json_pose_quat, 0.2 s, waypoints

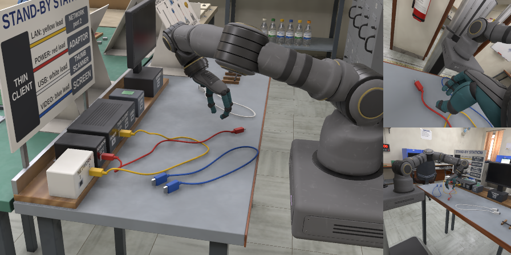R 360 -181 76, -10 -14 -98, -83 55 0, 23, tips 12 21 105, 18 57 105, 3 57 105. Base. Camera 253 924 552, 14 -89 -43, -99 -17 2
{"arm": {"position": [0.360, -0.181, 0.076], "rotation": [0.078, 0.470, -0.878, 0.041], "gripper": 0.023, "thumb": [0.012, 0.021, 0.105], "index": [0.018, 0.057, 0.105], "middle": [0.003, 0.057, 0.105]}, "base": [0.000, 0.000, 0.000]}

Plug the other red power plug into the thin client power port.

{"arm": {"position": [0.346, -0.196, 0.062], "rotation": [0.082, 0.368, -0.926, 0.032], "thumb": [0.013, 0.021, 0.105]}}
